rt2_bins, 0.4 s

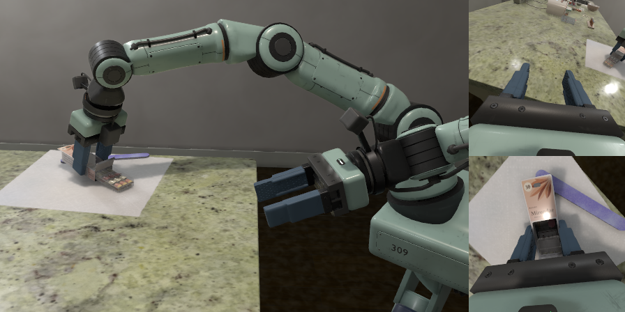R 403 -615 27, 2 -37 -93, -100 -5 0, 41. L 414 -171 107, 73 -62 -29, -65 -76 0, 60. Camera 907 182 429, -70 -60 -39, -65 76 2

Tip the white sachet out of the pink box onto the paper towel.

0 130 111 131 102 126 128 156 128 128 128 128 128 128 93
